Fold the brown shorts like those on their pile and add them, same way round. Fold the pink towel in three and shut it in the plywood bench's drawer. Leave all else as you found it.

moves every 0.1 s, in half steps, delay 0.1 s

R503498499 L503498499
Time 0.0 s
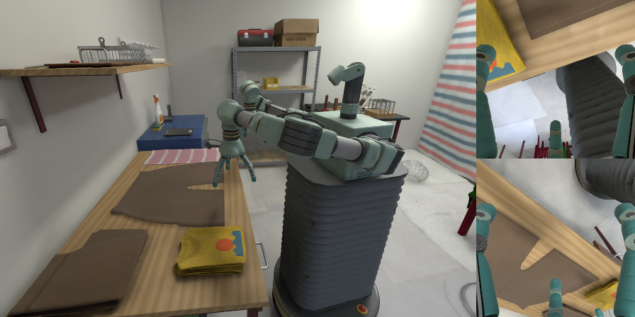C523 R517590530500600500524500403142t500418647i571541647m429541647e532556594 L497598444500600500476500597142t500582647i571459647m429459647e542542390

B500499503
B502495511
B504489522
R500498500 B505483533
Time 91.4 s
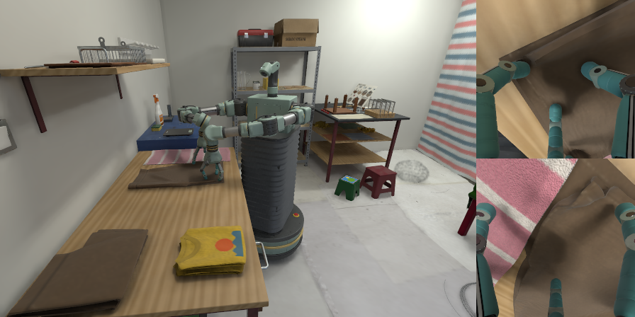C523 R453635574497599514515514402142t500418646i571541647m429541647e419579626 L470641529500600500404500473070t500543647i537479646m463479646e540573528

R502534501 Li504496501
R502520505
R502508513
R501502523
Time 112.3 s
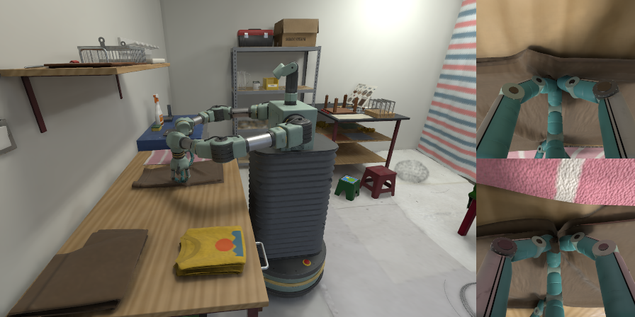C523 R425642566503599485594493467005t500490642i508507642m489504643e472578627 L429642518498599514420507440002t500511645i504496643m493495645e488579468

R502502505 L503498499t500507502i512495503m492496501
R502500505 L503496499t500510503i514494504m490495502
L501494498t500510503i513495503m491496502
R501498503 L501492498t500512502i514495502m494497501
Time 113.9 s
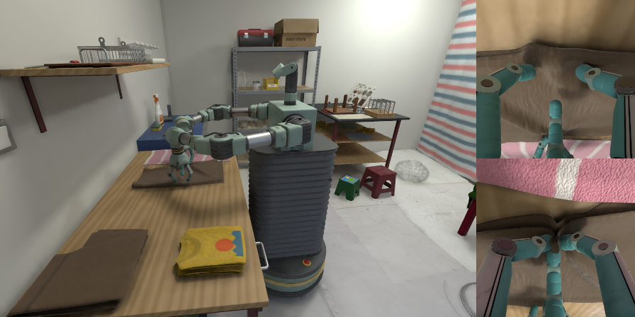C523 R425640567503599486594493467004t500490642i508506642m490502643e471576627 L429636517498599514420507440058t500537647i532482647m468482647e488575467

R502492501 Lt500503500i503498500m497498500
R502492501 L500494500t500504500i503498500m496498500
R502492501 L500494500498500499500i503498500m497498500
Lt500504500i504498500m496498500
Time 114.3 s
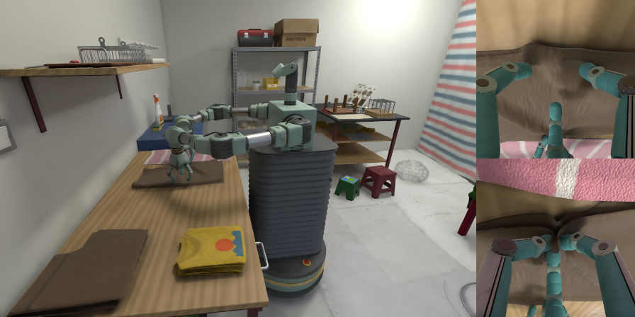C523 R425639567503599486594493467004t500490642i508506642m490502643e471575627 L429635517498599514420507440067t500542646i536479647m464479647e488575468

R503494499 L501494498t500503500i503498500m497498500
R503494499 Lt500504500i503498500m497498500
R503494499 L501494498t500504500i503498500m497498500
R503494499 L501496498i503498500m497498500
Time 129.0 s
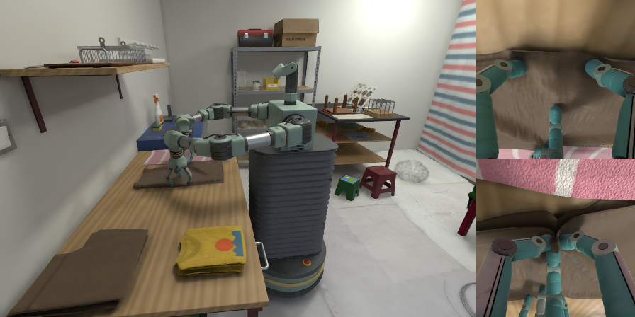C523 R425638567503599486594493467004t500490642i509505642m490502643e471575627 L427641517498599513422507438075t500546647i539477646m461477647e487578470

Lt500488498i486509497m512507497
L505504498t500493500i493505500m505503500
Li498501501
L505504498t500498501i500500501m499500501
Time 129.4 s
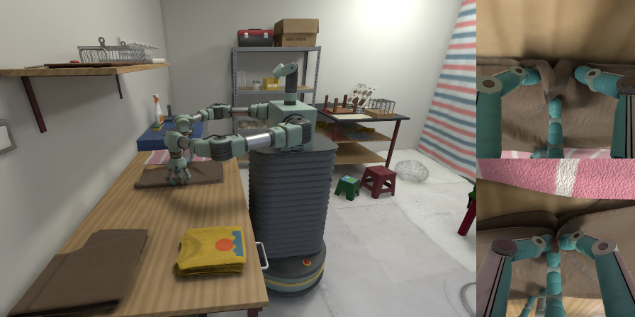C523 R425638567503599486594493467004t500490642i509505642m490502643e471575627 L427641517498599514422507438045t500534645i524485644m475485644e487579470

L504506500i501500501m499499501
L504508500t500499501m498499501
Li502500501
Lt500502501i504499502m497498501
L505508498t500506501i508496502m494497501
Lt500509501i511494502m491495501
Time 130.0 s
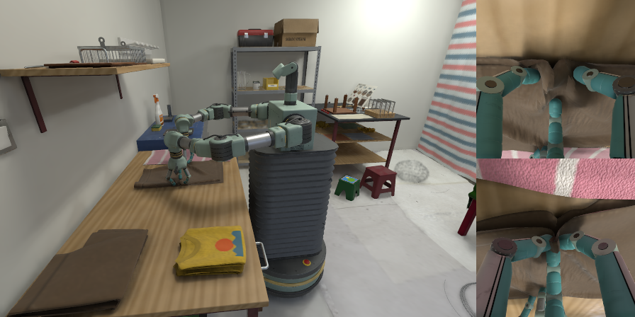C523 R425638567503599486594493467004t500490642i509505642m490502643e471575627 L427641517497599514422506438049t500534646i525485645m471483646e487579470

Lt500509501i512494501
Lt500509501i512494501
L504508497t500508501i512494501
Lt500508501i511495502
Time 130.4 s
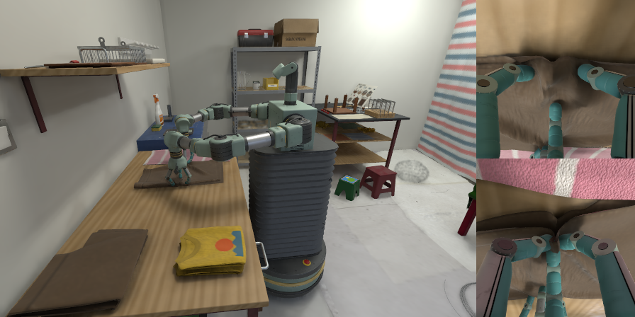C523 R425638567503599486594493467004t500490642i509505642m490502643e471575627 L427641517497599514422507438064t500540646i533480645m464479647e487579470

Lt500504501i505498502m501500500
L505508496t500496500i495504500m506504499
Lt500489499i487508498m514508497
Lt500484497i481512495m519511494
L505506498i486509496m513508496
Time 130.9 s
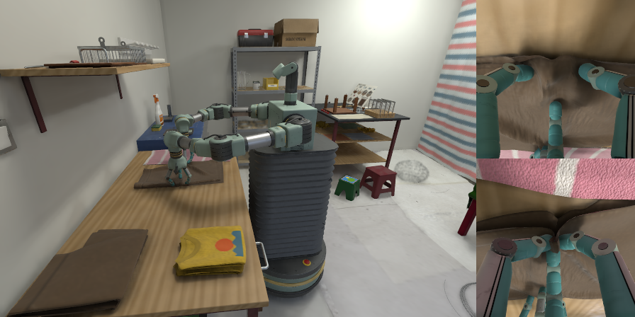C523 R425638567503599486594493467004t500490642i509505642m490502643e471575627 L427641517498599513422507438049t500535645i527484645m473484645e487579470

Lt500493499i494505499m505503499
L505504498t500497501i500501501m499500502
L504506500t500500502i502500503m497498503
Li502500502m497498502
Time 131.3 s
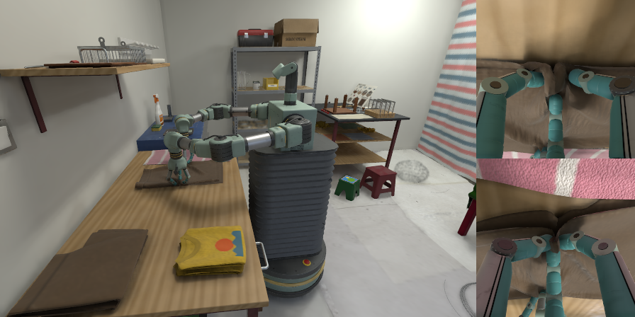C523 R425638567503599486594493467004t500490642i509505642m490502643e471575627 L427642516497599514422506438032t500527645i519488644m479488644e487579469

Li502500502
Lm498499501
Lt500502501i504498501m497498501
L505508498t500506502i509496502m494496502
Lt500509502i512494502m492495501
Lt500509502i511495502m493496501
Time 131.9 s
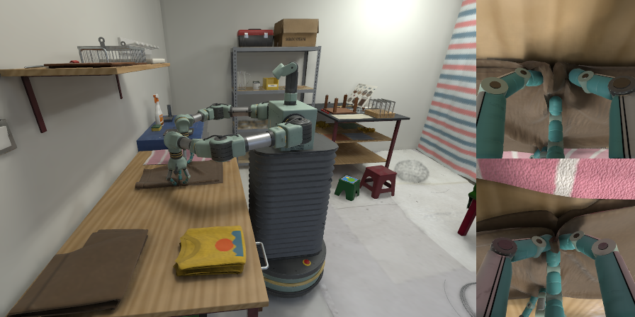C523 R425638567503599486594493467004t500490642i509505642m490502643e471575627 L427642516497599514422507438041t500528645i522486645m474485646e487579469

Lt500510502i511495502
Lt500509502i511495502
L504508497t500509502i511495503
Lt500505501i506498502m501500500
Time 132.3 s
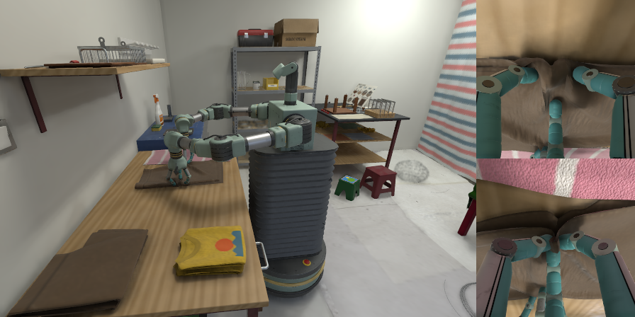C523 R425638567503599486594493467004t500490642i509505642m490502643e471575627 L427641517497599514422507438052t500534646i528483645m470482647e487579469

Lt500498500i498503500m506503498
L505508496t500491499i491506498m512507497
Lt500487497i485510495m516510494
Lt500486496i485510494m515509494
L505506498t500492498i491506497m508504497
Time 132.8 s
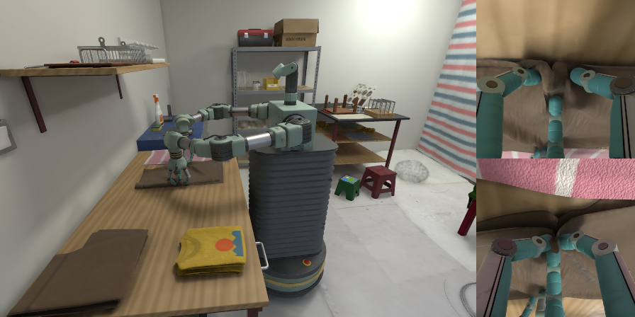C523 R425638567503599486594493467004t500490642i509505642m490502643e471575627 L427642516498599514422507438028t500525644i518489643m483490642e487579469

Lt500497501i498502501m500500502
L505504498t500501502i502500503m497498503
L505506498i503500503m496498503
L504508500t500501501i503500502m497498502
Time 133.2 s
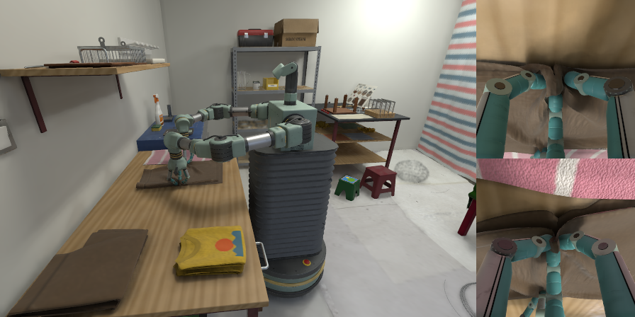C523 R425638567503599486594493467004t500490642i509505642m490502643e471575627 L427642516497599514422507438022t500521644i515490643m484491643e487579469

Li503500502
L505508498t500503502i504499502m497498501
Lt500506502i508497503m495497502
Lt500508502i510496503m493496502
Lt500508502i510496502m493496501
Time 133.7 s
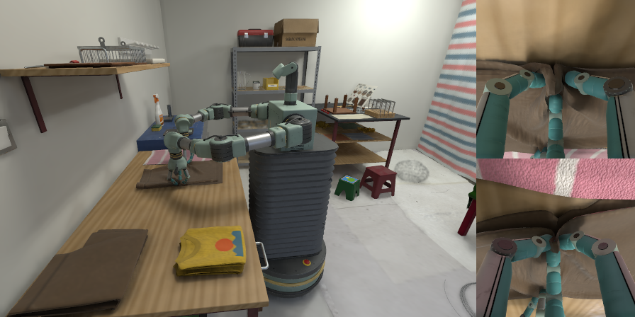C523 R425638567503599486594493467004t500490642i509505642m490502643e471575627 L427642516497599514422507438030t500523645i517489644m479488646e487579469

Lt500509503i510496503m495497501
Lt500508503i511496503m498499501
Lt500509503i511496503
Lt500505502i506498503m502501500
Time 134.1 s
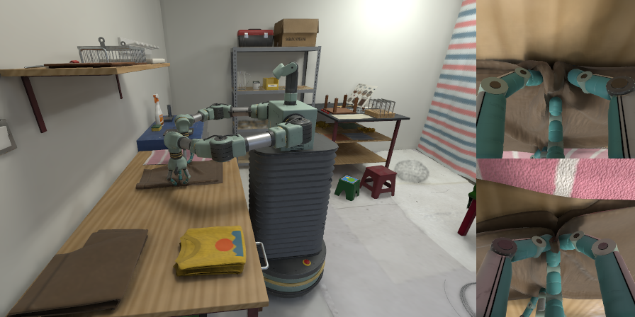C523 R425638567503599486594493467004t500490642i509505642m490502643e471575627 L427642516497599514422507438038t500526646i522486645m474485647e487579469

L505510496t500499500i499502500m505503498
L505508496t500495499i493505498m510505496
L505508496t500492497i490507496m512507495
Lt500492497i490507496m510506495
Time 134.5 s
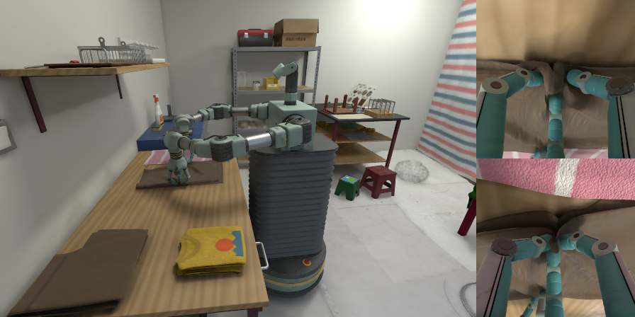C523 R425638567503599486594493467004t500490642i509505642m490502643e471575627 L427642516498599514422507438025t500522644i517489644m483490644e487579469

L505506498t500489496i487509494m513507494
L505506498t500489496i487509493m512507494
L505506496t500486494i483511490m516509491
L505506496t500489496i487509493m513507493
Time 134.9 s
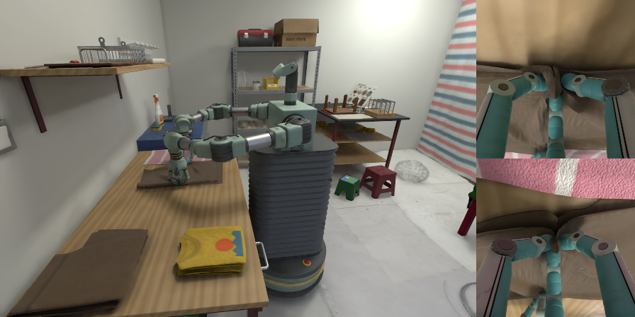C523 R425638566503599486594493467004t500490642i509505642m490502643e471575627 L427642515498599514422507438011t500516642i509492641m488494641e488579468

Lt500492498i492507496m510505496
Rm524490482 L505508496t500496500i497505499m505502499
Lt500498500i500503500m502500500
Lt500499501i500503501m502500501
Lt500500501i501503501m501500501
L505508496t500498500i500504500m503501500
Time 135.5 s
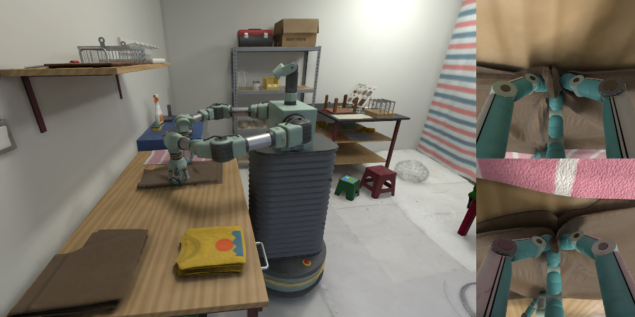C523 R425638567503599486594493467004t500490642i509505642m490502643e471575627 L427642515497599514422507438012t500515644i509491643m488493644e488579468

Lt500493498i493507496m509505496
L505510494t500490496i489510493m513507493
Lt500483491i481514486m521512486
L505508494t500481490i479516484m523513484
L506508492t500481489i479516483m524513483
Lt500481489i480517483
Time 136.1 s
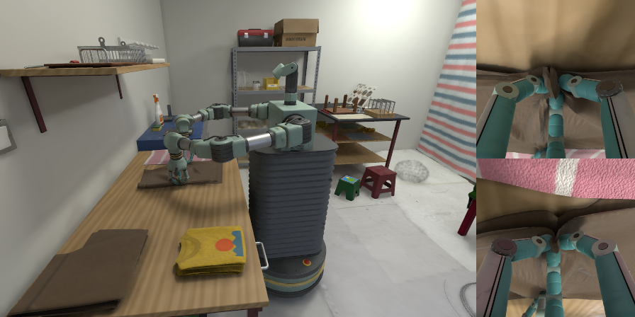C523 R425638566503599486594493467004t500490642i509505642m490502643e471575627 L427642515497599514422507438008t500513644i506491643m489495643e488579468

L506510492i480517483
hold
L506510492
Lt500481489
L506510489
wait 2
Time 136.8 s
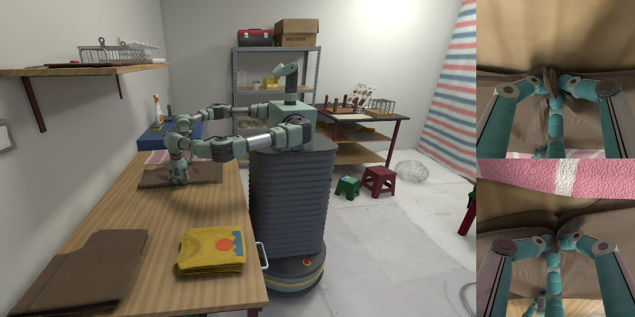C523 R425638566503599486594493467004t500490642i509505642m490502643e471575627 L427642515497599515422507438008t500512644i506491643m489494643e488579467

L505510491498498499500m524513482
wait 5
R502498501
R501498498
R501500498
R501500498
R501500498
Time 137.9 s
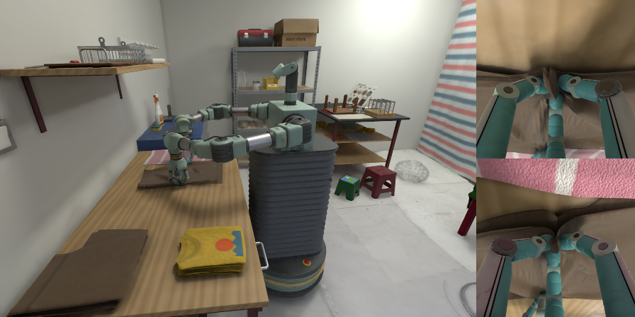C523 R425638566503599486594493467004t500490642i509505642m490502643e471575626 L427642515497599514422507438008t500512644i506491643m489494643e488579467

R502500496t500515492i479487485m523490484
Rt500513493i481488487m521491486
Rt500512494i482489488m520492487
Rt500507496i487492492m515495491
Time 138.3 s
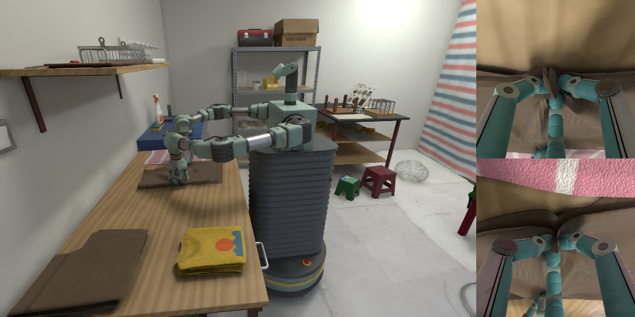C523 R425638566503599486594493467005t500490643i509506643m490502644e471575626 L427642514497599514422507438008t500512644i506491643m489494643e488579467

R503496499t500497501i500499500m502502499
R503494499t500490504i509504504m493508503
Rt500489504i510506504m492509503
R503492499t500487502i513507503m489509502
R503492499t500495500i506503501m494504501 L505510494
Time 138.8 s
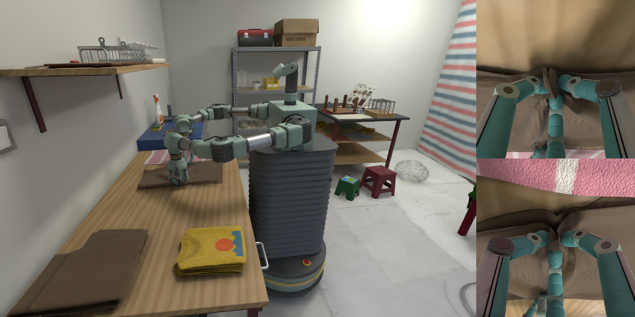C523 R425638566503599486594493466023t500480647i517510646m483510646e471575626 L427642514497599514422507438008t500512644i506491643m489494643e488579467

R501492498t500495500i506503500m494503500
R501492498t500497500i503502500
R501492498t500494500i505503500m495502500
R503492499t500497500i503502500m497501500
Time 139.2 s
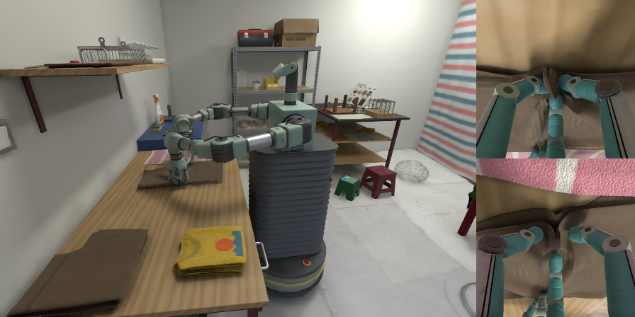C523 R425637566503599486594493466039t500473647i524513647m476514647e471574626 L427642514497599514422507438008t500512644i506491643m489494643e488579467

R503492499502500501500t500495500i505503500m495503500
R504492502i503502500m497502500
R502492501t500494500i505503500m495503500
R504492502502498501500t500497500i503502500m497502500
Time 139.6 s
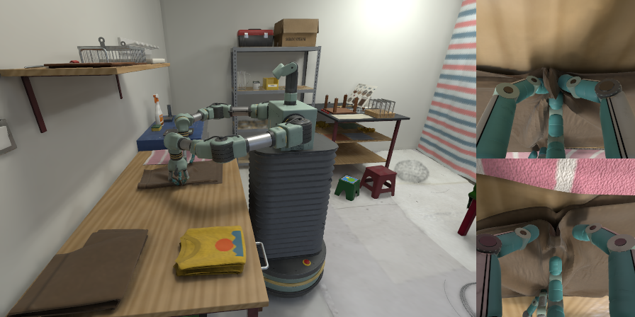C523 R425636566503599487594493467050t500467647i528516647m472516647e471573626 L427642514497599514422507438008t500512644i506491643m489494643e488579467

R502492501t500495500i505503500m495503500
R503492504i503502500m497502500
R503492504t500495500i504503500m496503500
R503492504i503502500m497502500
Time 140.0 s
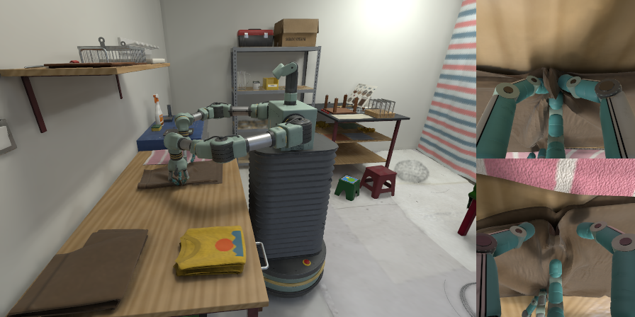C523 R425635566502599487594494467061t500462647i533519647m467519647e471573626 L427642514497599514422507438008t500512644i506491643m489494643e488579467

R503492504502500501500t500496500i504502500m496502500
R501492503t500497500
R501492503t500496500i504502500m496502500
hold
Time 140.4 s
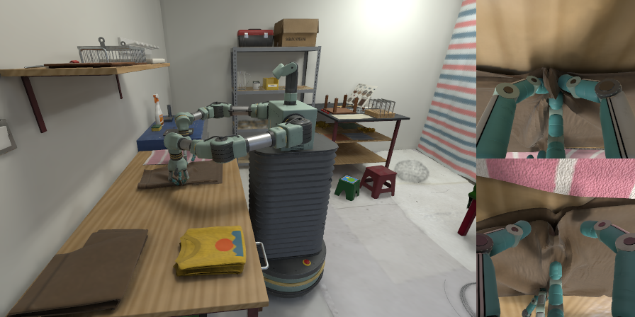C523 R425634567502599488594494467069t500457647i537521647m463521647e471572627 L427642514497599514422507438008t500512644i506491643m489494643e488579467

R504494502t500496500i503502500m497502500
R504494502
hold
hold
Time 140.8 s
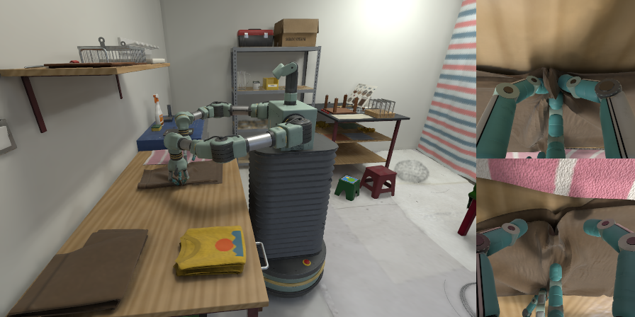C523 R425634568502599488594494467077t500453647i540523647m460523647e471572627 L427642514497599514422507438008t500512644i506491643m489494643e488579467

hold
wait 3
R504502497500498500500
R504508497500496500500
R505514496
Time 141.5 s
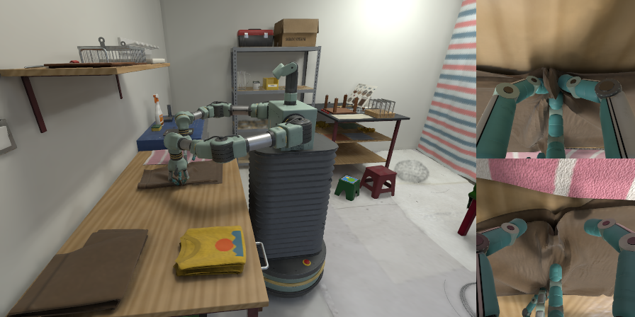C523 R426634568502599488595494468077t500453647i540523647m460523647e471572627 L427642514497599514422507438008t500512644i506491643m489494643e488579467

R505518496500494500500
R505520496
R504522497502496501500
R504520497
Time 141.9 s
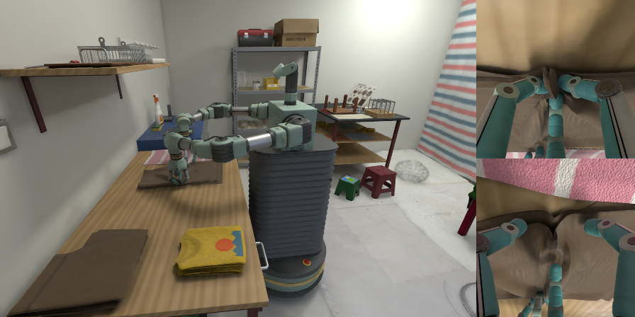C523 R426637567502599488595494470077t500453647i540523647m460523647e471574627 L427642514497599514422507438008t500512644i506491643m489494643e488579467

R503518499
hold
hold
hold
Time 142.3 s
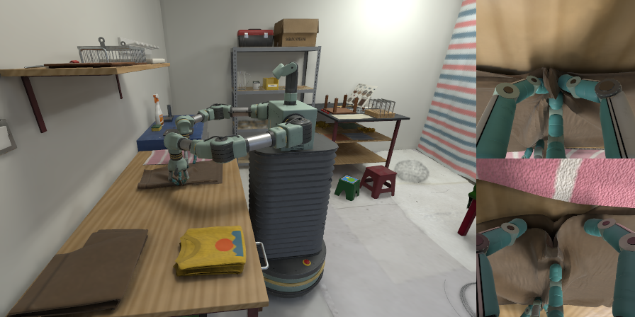C523 R426640567502599489596495471077t500453647i540523647m460523647e471575627 L427642514497599514422507438008t500512644i506491643m489494643e488579467

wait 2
R501502498
R501504498
R502508496
R504508497
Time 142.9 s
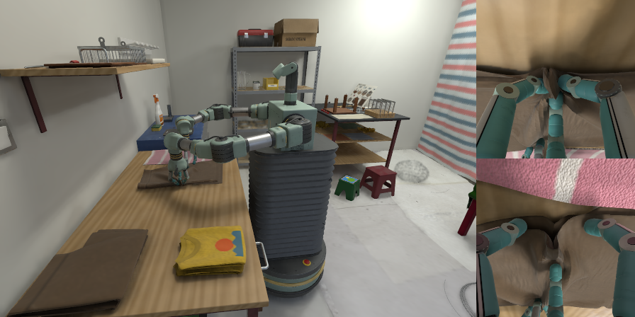C523 R426641567502599489595495471077t500453647i540523647m460523647e471576627 L427642514497599514422507438008t500512644i506491643m489494643e488579467

R504510497
R504510497
R501508498
hold
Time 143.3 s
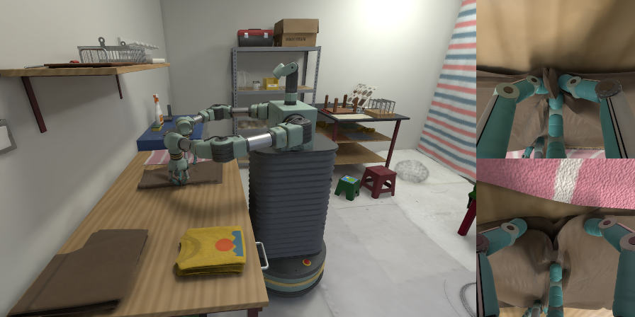C523 R426641567502599489595494471078t500453647i541523646m460523647e471576626 L427642514497599514422507438008t500512644i506491643m489494643e488579467

R501506498
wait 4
R503506499497500501500
R503506499498500499500
R503506499497500496500i500501502
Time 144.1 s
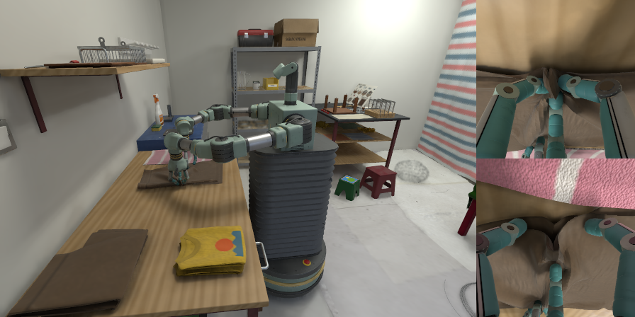C523 R426641567503599489595494471078t500453647i541523646m460523647e471576626 L427642514497599514422507438008t500512644i506491643m489494643e488579467

R501506498498500495500
hold
hold
hold
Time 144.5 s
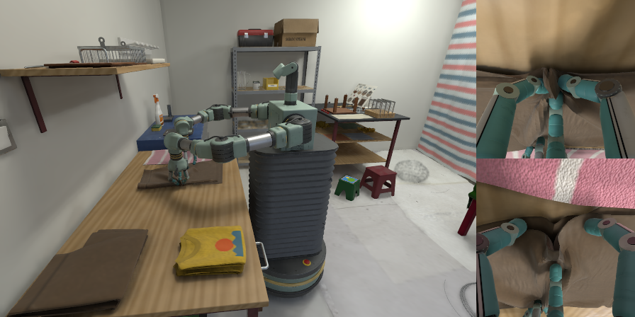C523 R426641567506599489595491471078t500453647i541523647m460523647e471576624 L427642514497599514422507438008t500512644i506491643m489494643e488579467

hold
Ri500501500
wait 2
Rt500503500i496498500m504498500
R504506500t500509499i488493498m511493498
R506508501t500518496i478487494m521487494
R508506502t500526493i469482489m529483489
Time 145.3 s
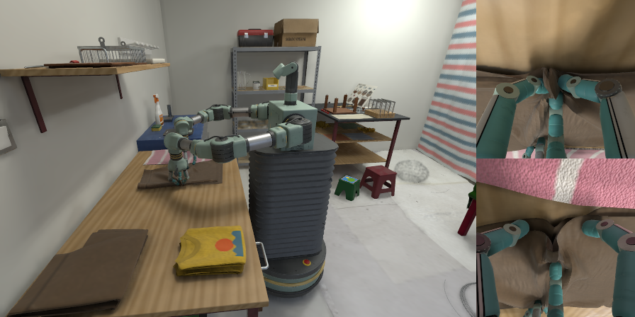C523 R426642567505599489595491471056t500462645i531518645m470517645e471576625 L427642514497599514422507438008t500512644i506491643m489494643e488579467

R507504504t500520495i478487492m521488492
R507502504500500500500t500509499i492495499m509495499
R506502505t500500502i502501503m500501503
R507502504t500492503i510505505m491506505
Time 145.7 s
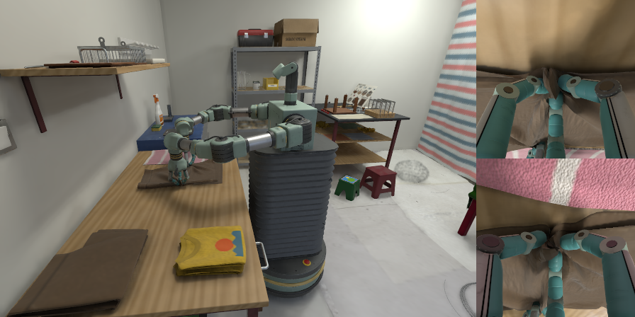C523 R427642568505599488595491471019t500479642i513508640m486508641e471577626 L427642514497599514422507438008t500512644i506491643m489494643e488579467

R507502504t500487504i516509506m485509505
R507502504t500486504i516509505m484510505
R507504504i513507504
R506506505t500491503i510505503m493504502
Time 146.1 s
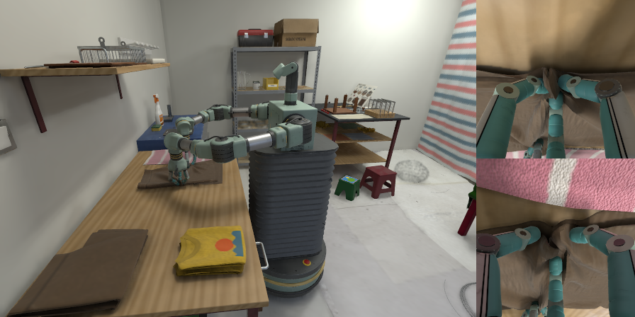C523 R428642568505599488595492471048t500469645i526515645m471517647e472576627 L427642514497599514422507438008t500512644i506491643m489494643e488579467

R506508505t500496502i504502502m501499500
R506508505t500503500i496497500m508495498
R508508506t500511497i486492495m517490494
R508508506t500520493i477486489m526485488
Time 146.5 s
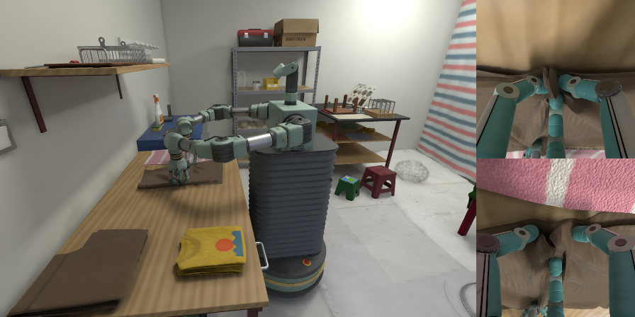C523 R428642569505599489595492471038t500472645i522513644m477513645e472576628 L427642514497599514422507438008t500512644i506491643m489494643e488579467

R509506505t500522491i474484485m527484485
R507504504t500514495i485490493m517490492
R506502505t500506499i494496499m509496497
R506506505t500501501i499500502m504499500
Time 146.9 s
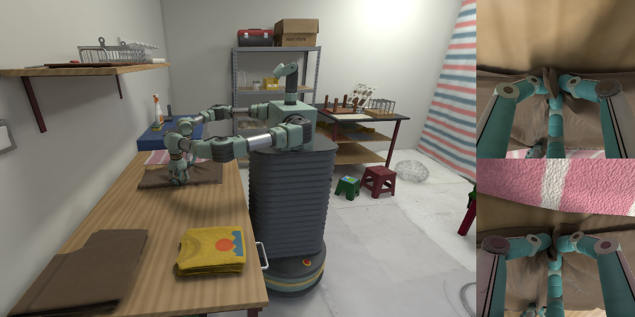C523 R429642569505599488595492471008t500485642i508504639m488505641e472577629 L427642514497599514422507438008t500512644i506491643m489494643e488579467

R508508506t500500502i501501503m503500501
R508508506t500499502i503502503m501501502
R508506506
R508508506t500496502i505503503m498503502
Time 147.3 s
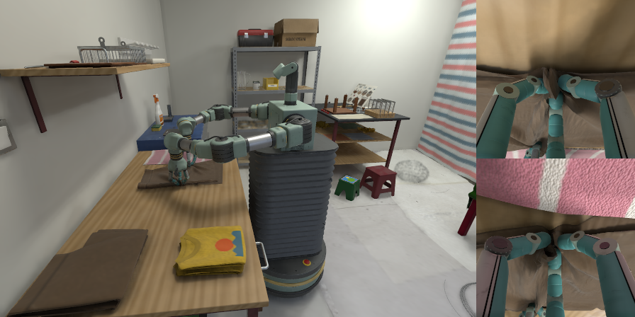C523 R429642570505599488595492471011t500485643i510506642m487506643e472577630 L427642514497599514422507438008t500512644i506491643m489494643e488579467

R508508506t500495504i509505505m495505504
R508508506t500494504i510505505m495506504
R510510507t500498501i501500501m501501500
R510510507t500508497i489493495m513494494
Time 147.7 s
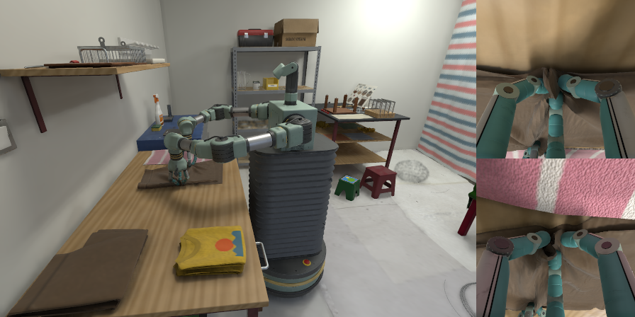C523 R430642570505599488595492471018t500483645i513508645m483508646e472577631 L427642514497599514422507438008t500512644i506491643m489494643e488579467

R510510507t500516492i479487487m523488486
R510508507t500520489i476485482m528485481
Rt500517490m527486481
R507508508t500517490i480488484
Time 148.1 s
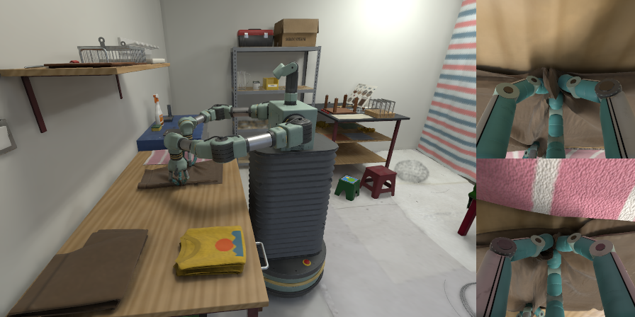C523 R431642571505599488595492471004t500489643i505504641m488504643e473577632 L427642514497599514422507438008t500512644i506491643m489494643e488579467

R507508508
R509508509
R509508509
R509508509
